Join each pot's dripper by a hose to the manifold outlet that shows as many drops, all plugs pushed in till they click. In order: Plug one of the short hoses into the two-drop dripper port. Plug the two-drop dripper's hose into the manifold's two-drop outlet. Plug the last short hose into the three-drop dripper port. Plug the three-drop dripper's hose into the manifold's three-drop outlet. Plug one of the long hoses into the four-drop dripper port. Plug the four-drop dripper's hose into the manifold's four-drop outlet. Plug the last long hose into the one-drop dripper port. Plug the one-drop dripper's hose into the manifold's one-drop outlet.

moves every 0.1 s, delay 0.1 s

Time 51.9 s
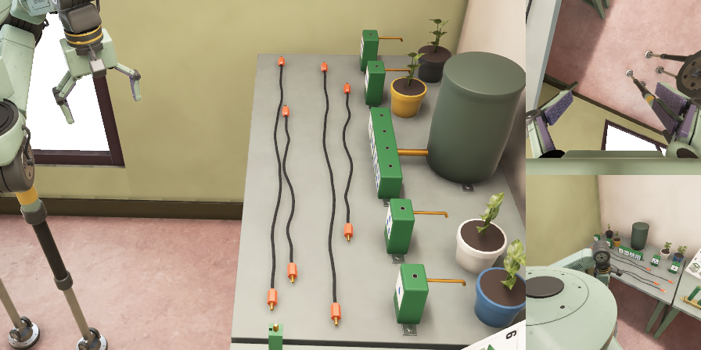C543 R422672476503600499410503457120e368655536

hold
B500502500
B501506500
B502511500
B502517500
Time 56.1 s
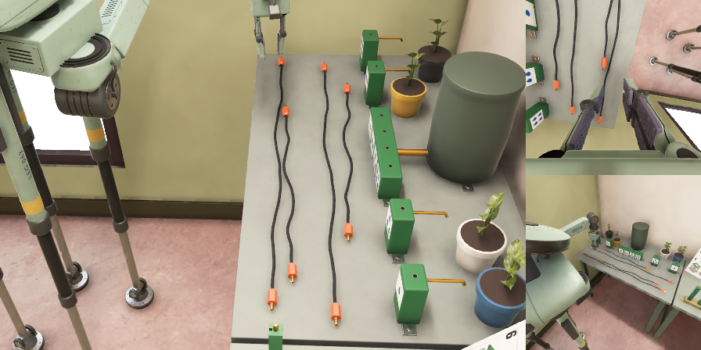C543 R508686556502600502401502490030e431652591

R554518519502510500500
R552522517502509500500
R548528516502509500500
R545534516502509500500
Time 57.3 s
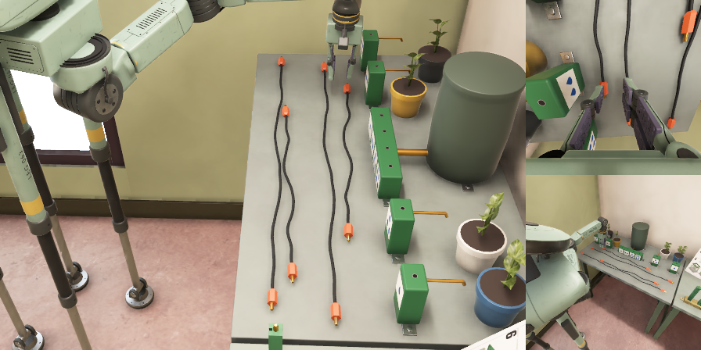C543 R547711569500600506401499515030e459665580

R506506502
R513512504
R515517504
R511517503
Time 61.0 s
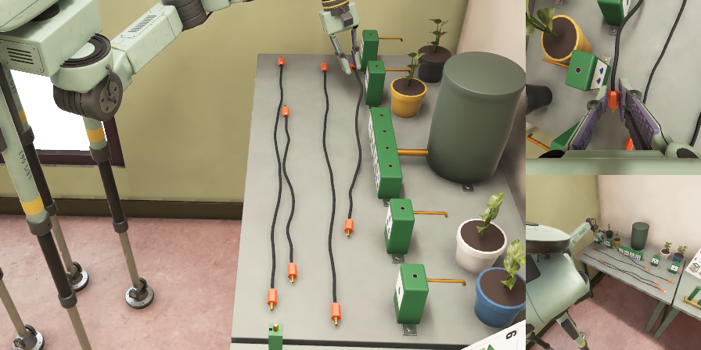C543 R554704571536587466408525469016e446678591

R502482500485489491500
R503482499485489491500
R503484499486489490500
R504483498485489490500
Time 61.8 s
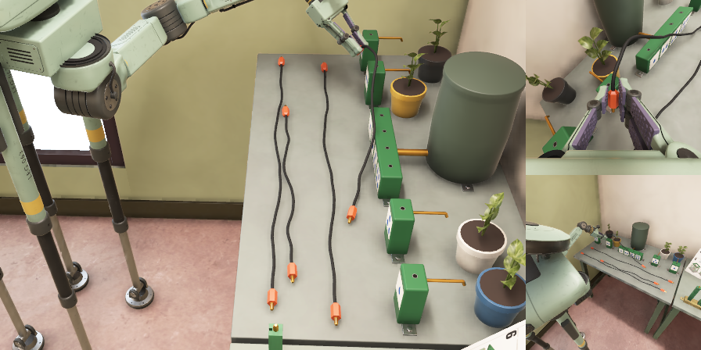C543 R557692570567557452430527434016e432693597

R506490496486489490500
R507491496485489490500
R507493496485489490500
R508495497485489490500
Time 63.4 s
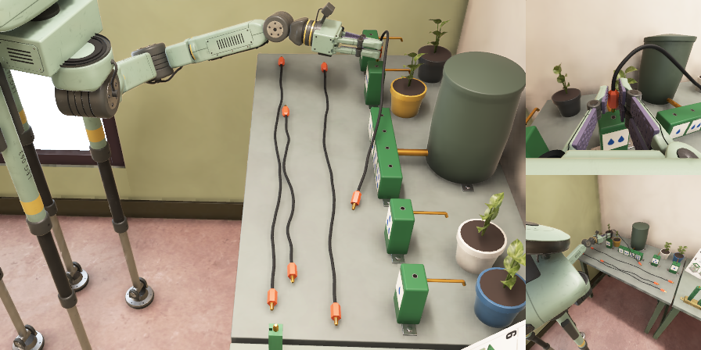C543 R566692566595506469469500405016e423719593

R500507499
R500509499
R500508500
R500508501
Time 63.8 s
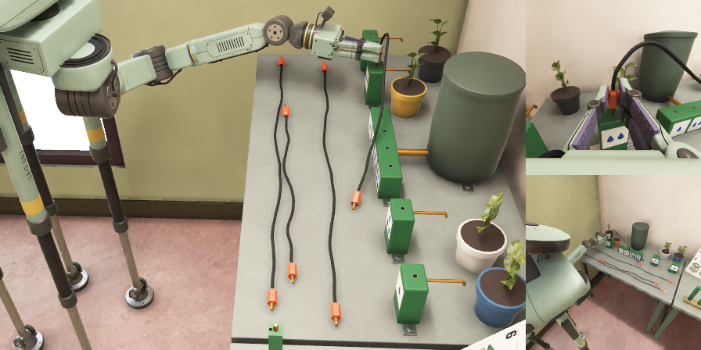C543 R566695566595505469469500405016e423721592

R500508501
R500509500500500501500
R501513499500500502500
R502516499500500504500
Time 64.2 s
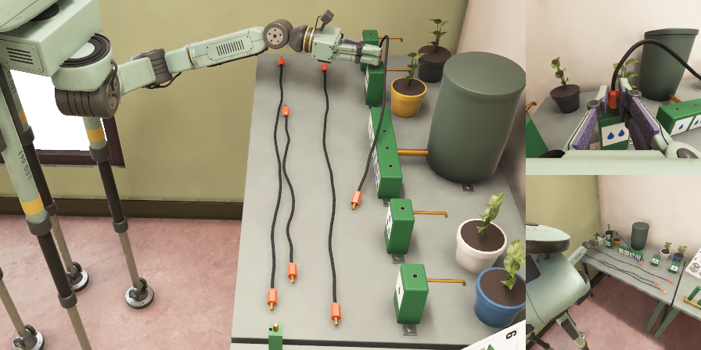C543 R566697566595505469469500405016e422723592

R502519499
R503521499501500505500
R503524499501501506500
R504526499501501508500
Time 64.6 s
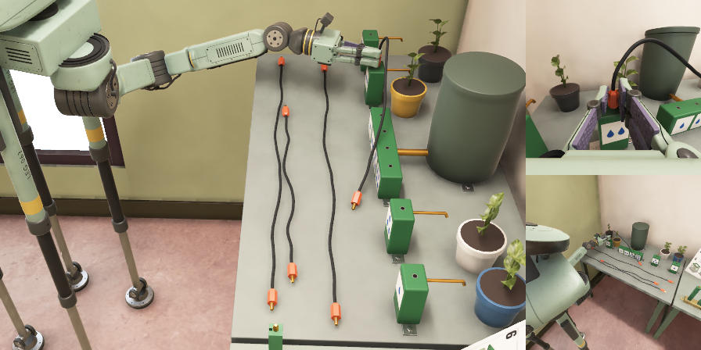C543 R566698566595505469469500405016e422723591

R504525499
R503517499501500505500
R502511499501500504500
R501505500501500502500
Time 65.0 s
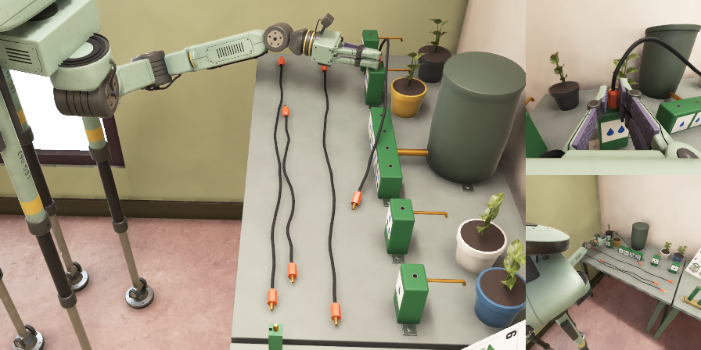C543 R566699566595505469469499405016e422723591

R500501500501500500500
R500500500
hold
hold
R500500500500500500510
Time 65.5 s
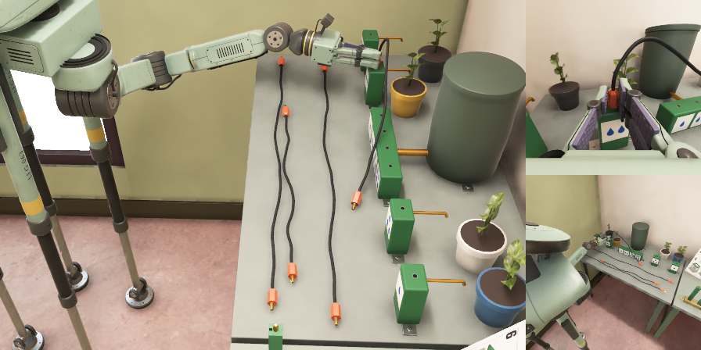C543 R566699566595505469469499405016e422724591

R500500500500500500508
hold
hold
R496498501500500500506
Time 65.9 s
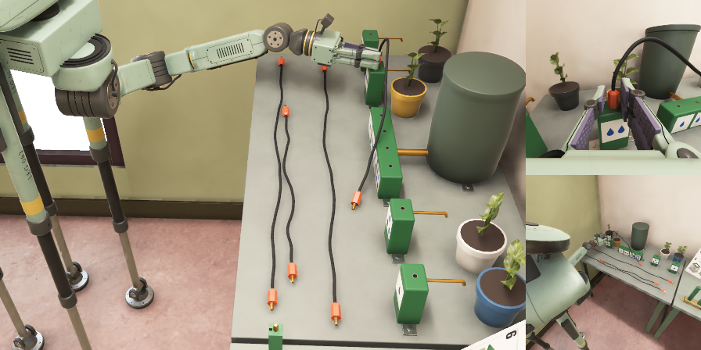C543 R566699566595505469469499405024e422724591

R490495503
R481490506499499502500
R472484508498497506500
R466480506496495511500
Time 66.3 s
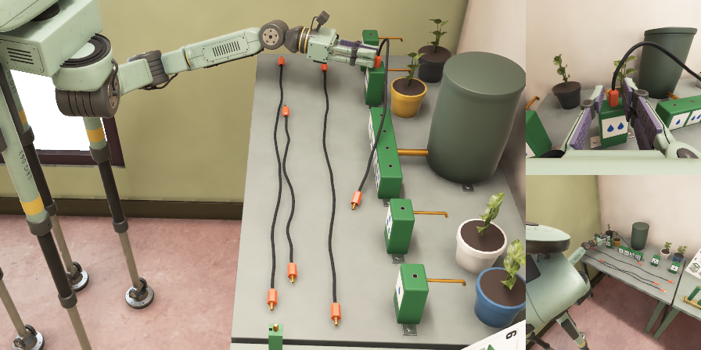C543 R560696568595507470470498405030e416721594

R463480501494493515500
R464483491493492517500
R468488479493491517500
R475494468493490517500
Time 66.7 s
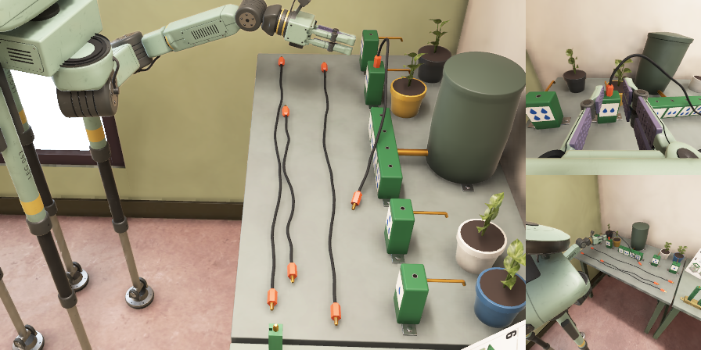C543 R544688565594527480484483403030e407709599

R482499461494490517500
R488503457494489517500
R490505457494489517500
R492505457494489517500
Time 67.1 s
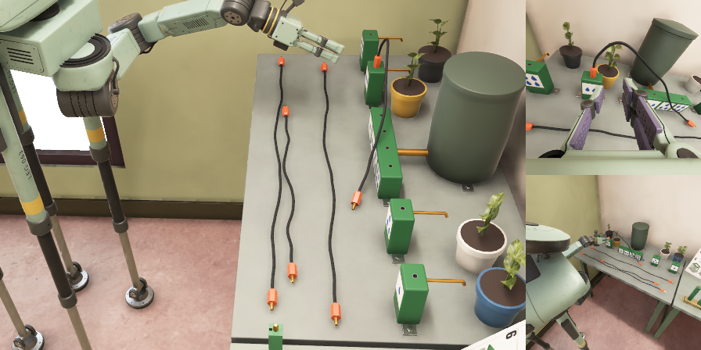C543 R538689549588547491504474404030e415697600

R494505457495488517500
R496505456495488516500e548456489
R498506456495488516500
R501506457495487516500
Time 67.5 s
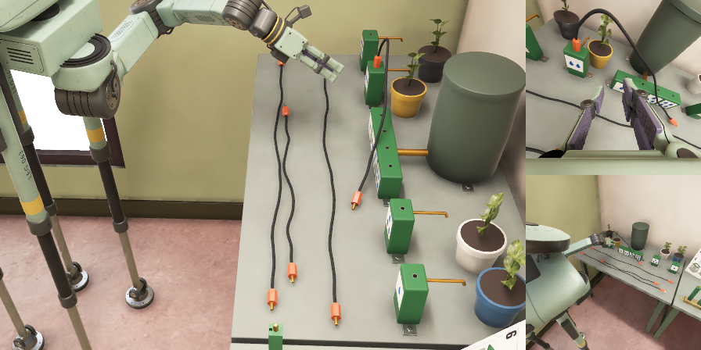C543 R536691531575566501527471408030e434680596

R504505456496487515500
R506505457496486515500
R508505457496486515500
R509506459496486514500
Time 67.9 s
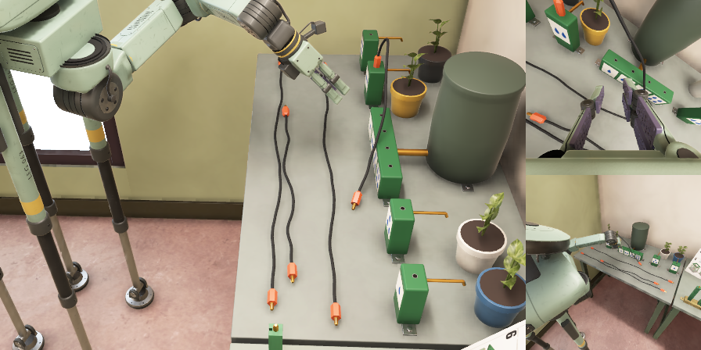C543 R537693516560579509547473416030e457667582

R510506459496486514500
R510508458495486514500
R510510459495485513500
R509514462496485512500e528487456
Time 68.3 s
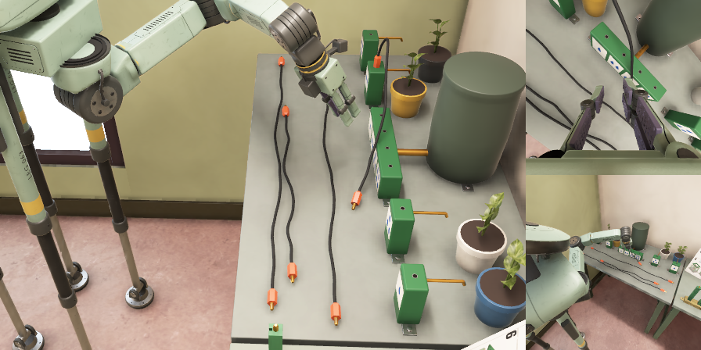C543 R541695498541590514568480429030e474663563

R510517464496485512500e524488457
R509520466495485512500e523500460
R509524469495485512500
R508529471495484511500
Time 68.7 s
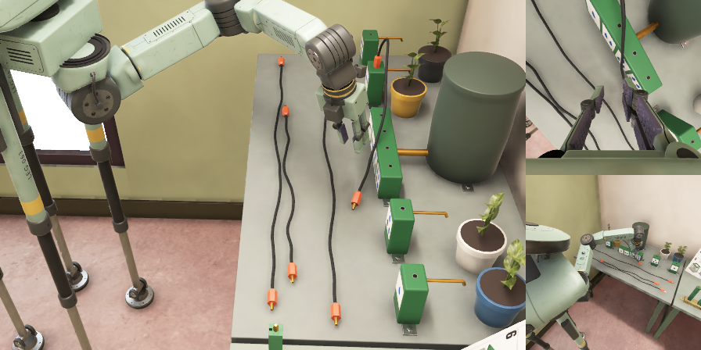C543 R545704482518597515586492450030e484662546

R507530474495485510500e515511470
R506527479496488507500e509506478
R505520484497494504500e506503484
R503513490499498501500
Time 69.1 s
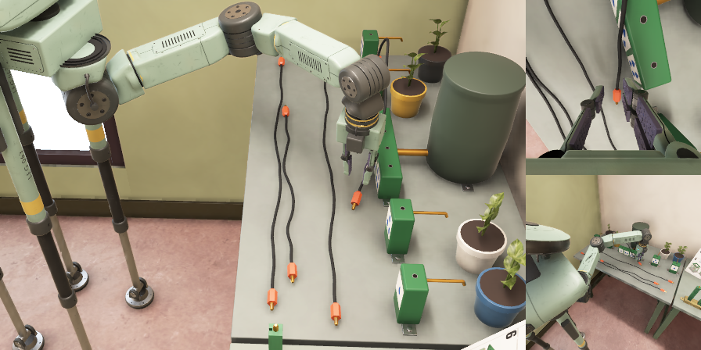C543 R548714474505599512594500465030e489665535

R501506496
hold
hold
R500505501499501500500
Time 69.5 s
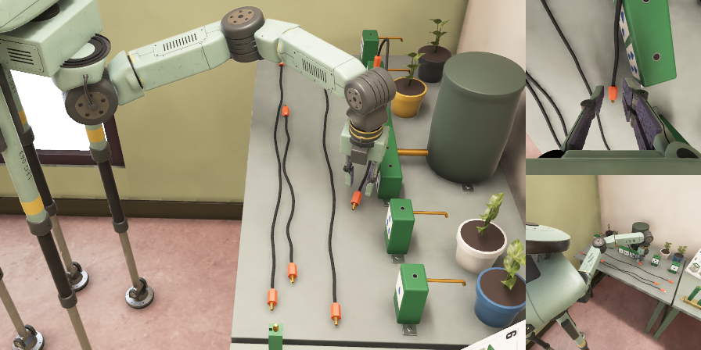C543 R548716472504599512594500465030e489666534

R500511501
R500515501499501500500
R500515501500501500500
R500513501500501500500
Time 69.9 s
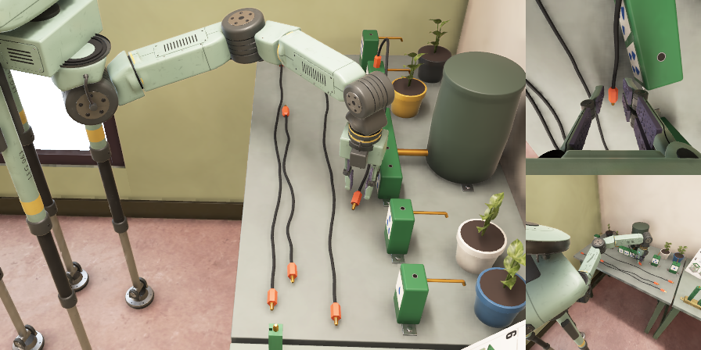C543 R548722472504599511593500464030e489668536

R500509500
R500504500
hold
R500500500500500500490
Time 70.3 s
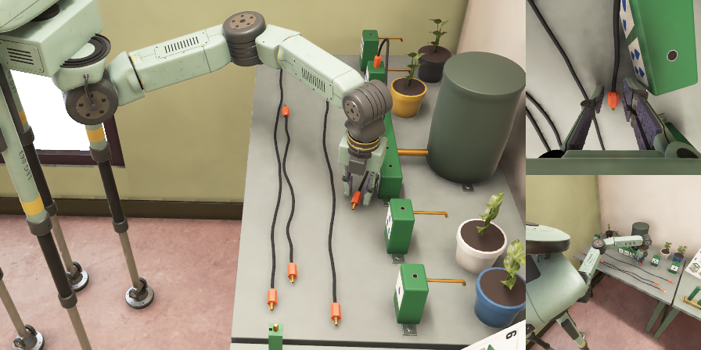C543 R548724472504599511593500463030e489669536

hold
hold
hold
R500500500500500500480
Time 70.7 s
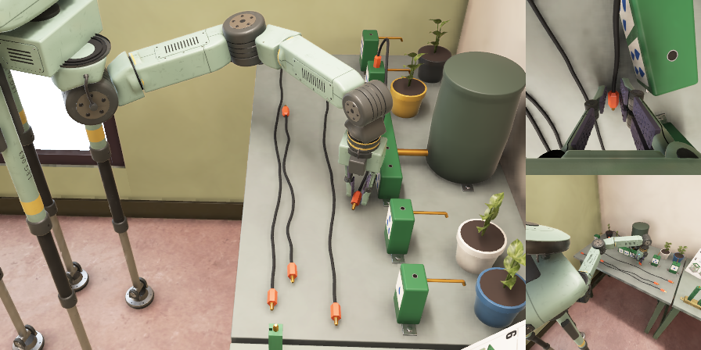C543 R548724472504599511593500463020e489669536

hold
hold
hold
hold
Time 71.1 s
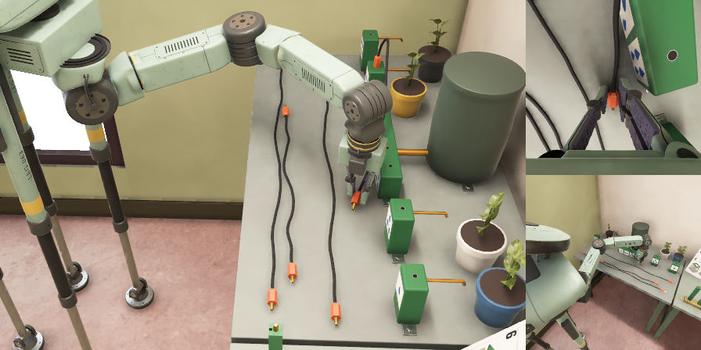C543 R548724472504599511593500463016e489669536

hold
hold
R500497501
R499492503500501499500
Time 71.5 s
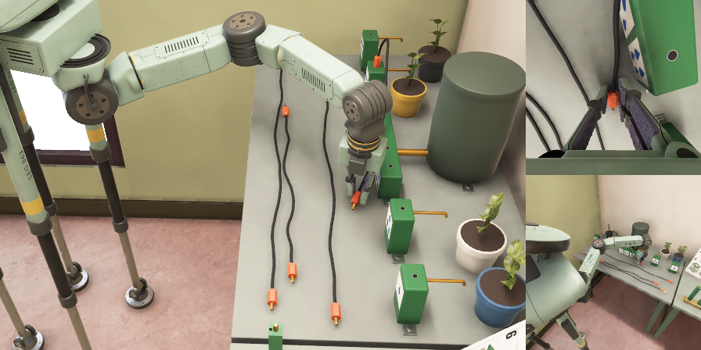C543 R548724472504599511593500463016e489669536

R499481506503503496500
R498471510506506492500
R499466513509508489500
R500467517511509488500
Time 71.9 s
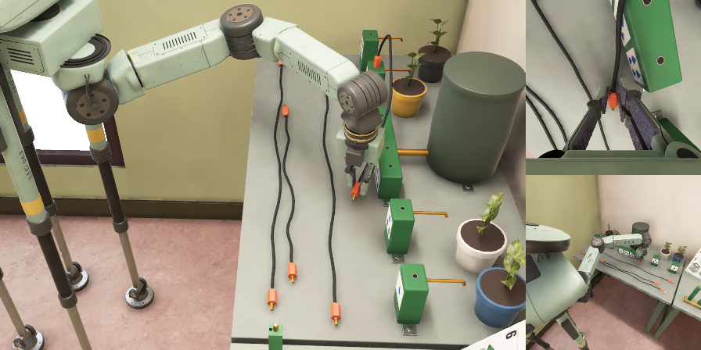C543 R548714476515597517590494456016e486662539

R502471521512509487500
R503475523513509487500
R504479525513508486500
R504482525514508487500
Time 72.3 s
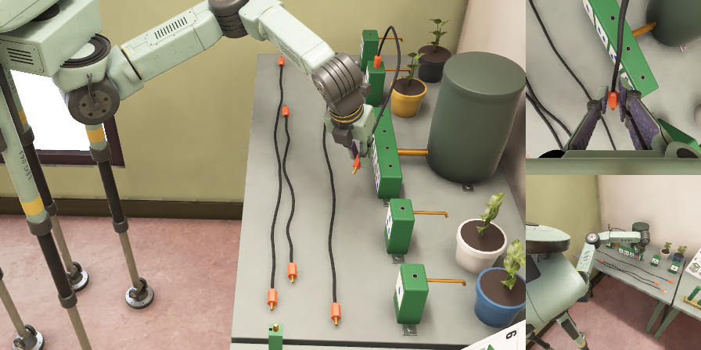C543 R549704484533590529583487445016e481652544

R505486525514508487500e489490514
R505488523514507487500e493501515
R506490523514507487500e493501514
R507491523515507488500e494503513
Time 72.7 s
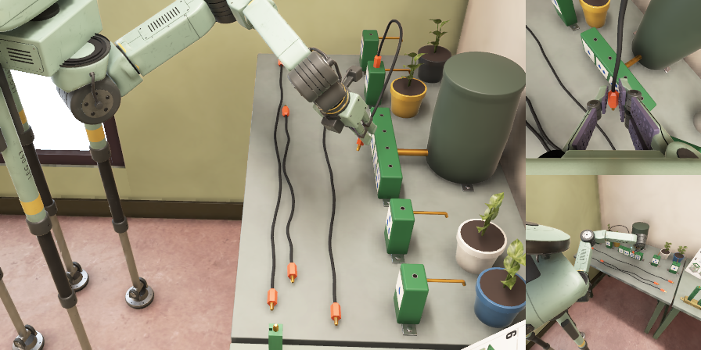C543 R551698494553574540573484434016e477650551

R509492520515506488500e497505510
R510494518516506488500e497502508
R512496517516506488500
R513498515516507488500e498502505
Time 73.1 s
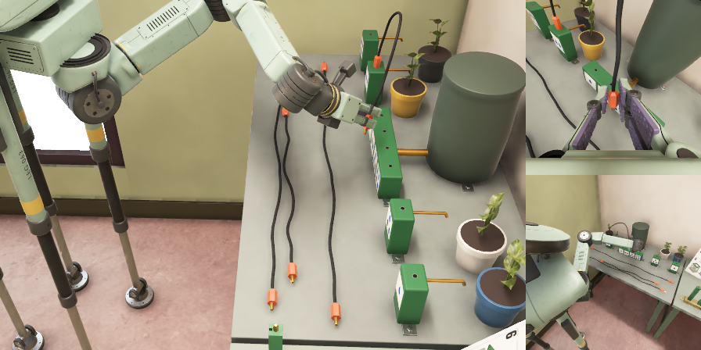C543 R555695503570551550563489423016e475650554

R515501512516507489500e502511505
R516504510516506489500
R516508509514505491500
R515510508511505493500
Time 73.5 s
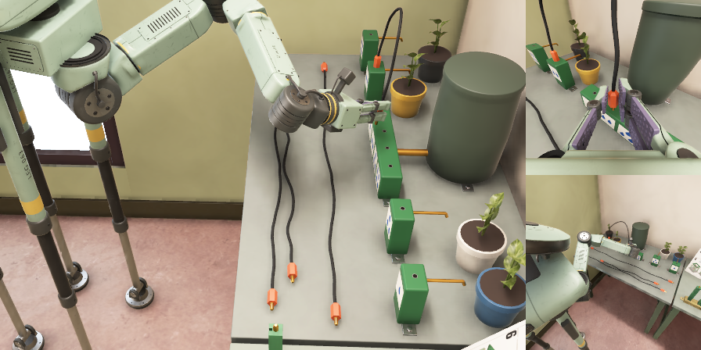C543 R561696507580531552556496417016e476653555

R510511506506503496500
R504508503502501498500
R500504500
hold
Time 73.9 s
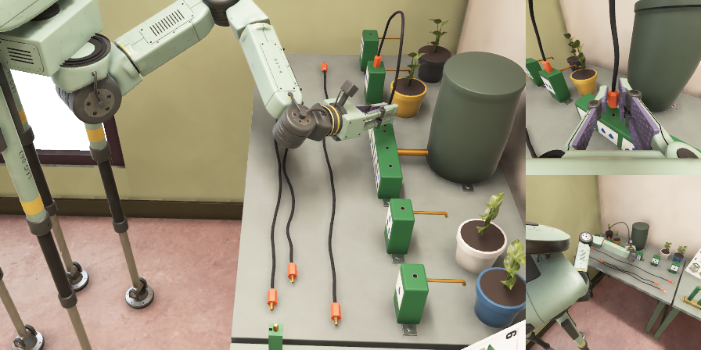C543 R564700509583522551552500415016e477655554

hold
hold
R501505501498500499500
R501509501497500498500
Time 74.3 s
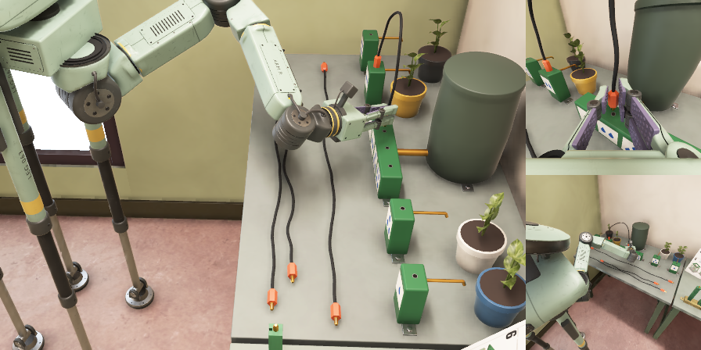C543 R564700509583522551552499415016e477655554

R501510501
R500508500
R500507500
R500509500
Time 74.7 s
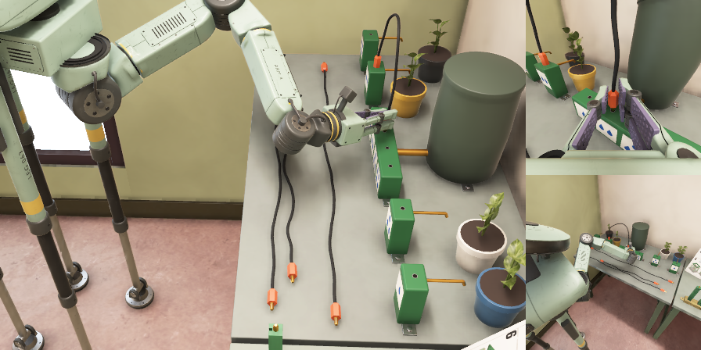C543 R564704509583522551552497415016e478658555

R501511500499500501500
R502514500499500502500
R502517501498500503500
R502519501498501504500
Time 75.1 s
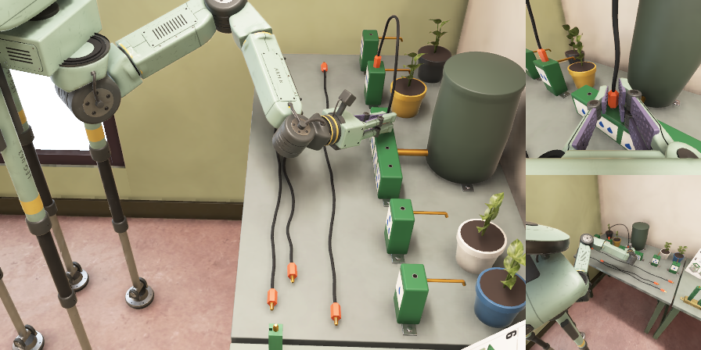C543 R564705509583522551553496415016e479659555

R503522501498501505500
R504526501498500506500
R504527502498500506500
R503526502
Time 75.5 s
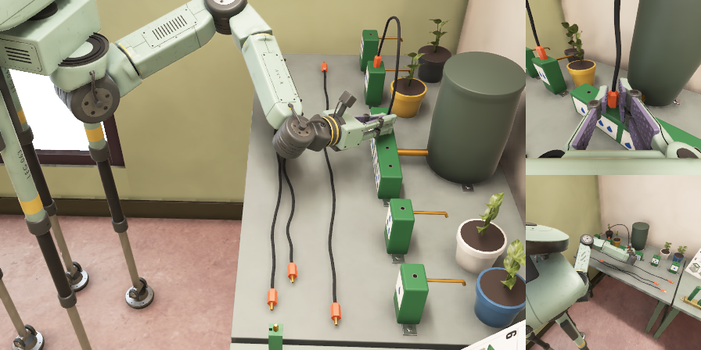C543 R564707509583523551553496415016e479661555

R502519501498501505500
R502512501499500504500
R501505500500500502500
R500500500500500501500
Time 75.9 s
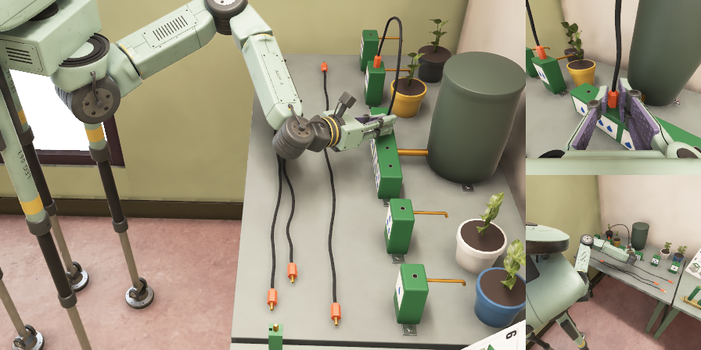C543 R564707509583522551552496415016e479660555

R500498500500500500500
hold
hold
R500498500500500500510
R500498500500500500508
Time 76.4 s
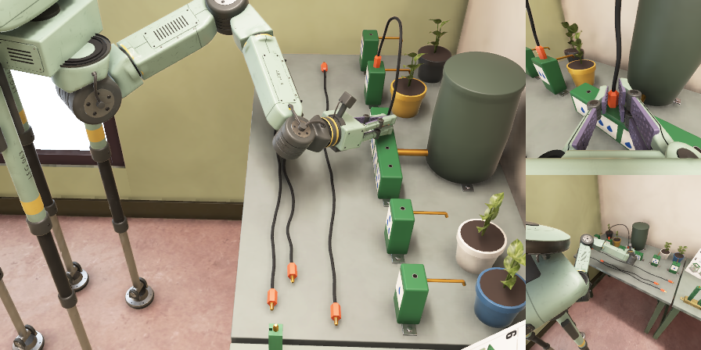C543 R564707509583523550552496415016e479660555

hold
hold
R499501500500500500506
R493497496
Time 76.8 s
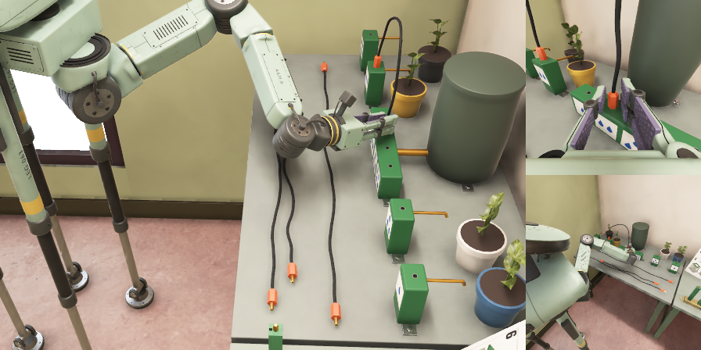C543 R564706509583522550552496415025e478660555

R487492492499500501500e498491498
R481486488495500505500
R478484486490499509500
R478485486487498512500
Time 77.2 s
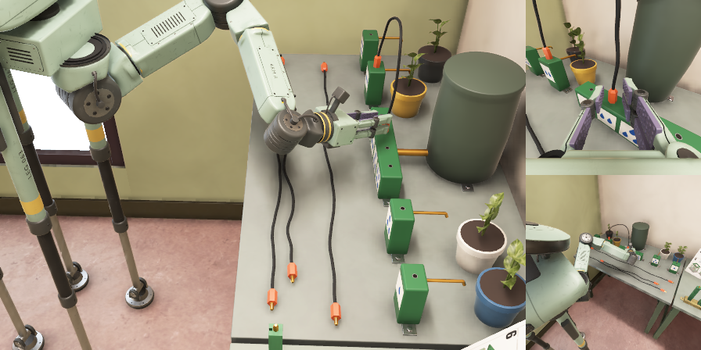C543 R556700504581534548553493416030e477656556

R481487487486498514500
R483488486485498515500
R484489485485498514500
R483490483485497515500
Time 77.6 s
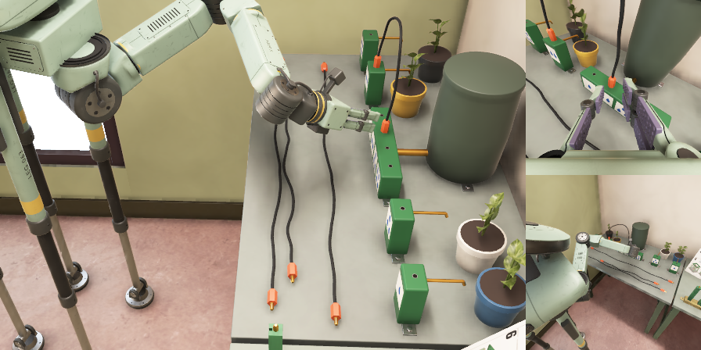C543 R549695498570559541558487419030e475655558

R484492482486496515500
R484493479486496515500
R485495478487496515500
R485497476487496515500
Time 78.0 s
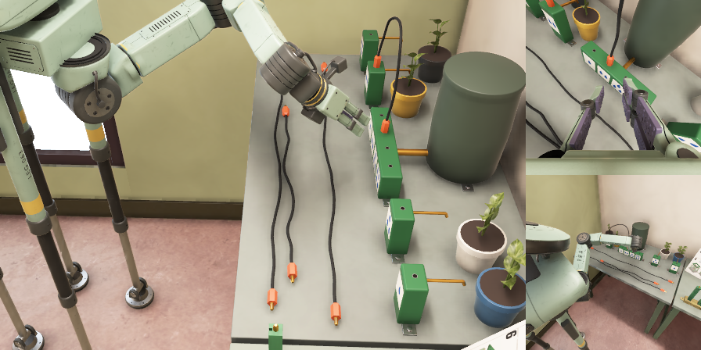C543 R543693491555577532564485425030e477657555

R486499473487495515500e508497484
R486501471488494515500e506491482
R487502470489493515500e509496479
R486503467489493515500e512505478
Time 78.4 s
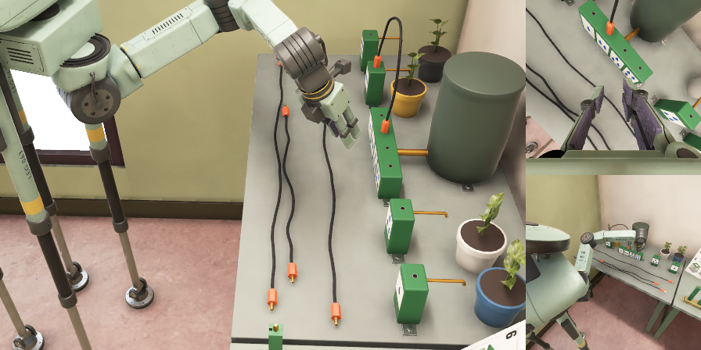C543 R536693478532593520574489434030e481656548

R485504465489492515500e511501476
R484505463489491515500e508496476
R482505459489490515500e509499474
R481506456491488513500e511506472
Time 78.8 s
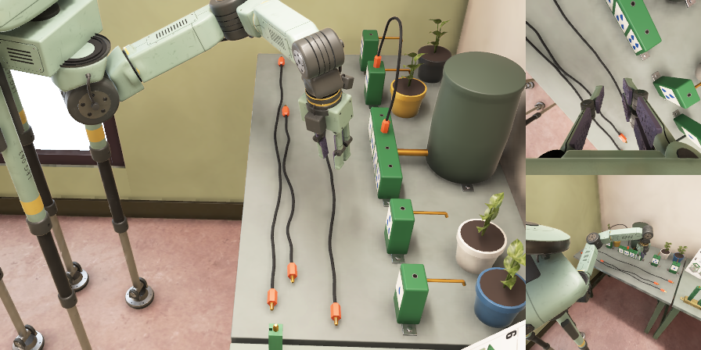C543 R529695462509599508584496446030e485656537

R479507453492486512500
R477510450493484510500
R477515450494483508500
R477523452496481504500
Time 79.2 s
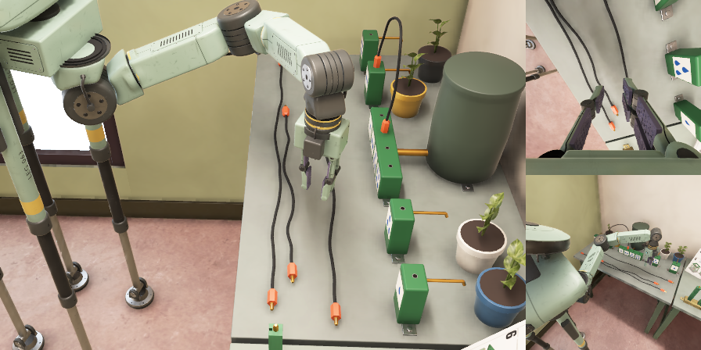C543 R521699444496600500593504464030e489659525

R479531456497480501500
R482536463498481498500
R486536472499484496500
R489530480499489496500
